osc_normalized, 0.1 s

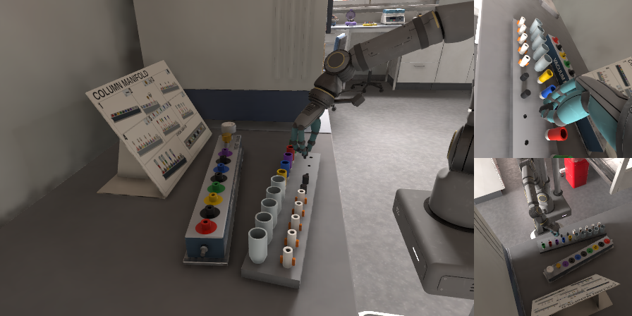R 420 -52 92, 0 0 -100, 76 65 0, 8, tips 13 27 104, 21 47 106, 5 48 105. Base. Camera 431 689 431, 19 -87 -44, -98 -20 -4

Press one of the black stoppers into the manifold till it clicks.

[0.110, 0.019, 0.048, -0.002, 0.006, 0.034, 1.00, 0.000, 0.000, 0.000, 0.000, 0.000, 0.000, 0.000, 0.000, 0.000, 0.000, 0.000, 0.000]
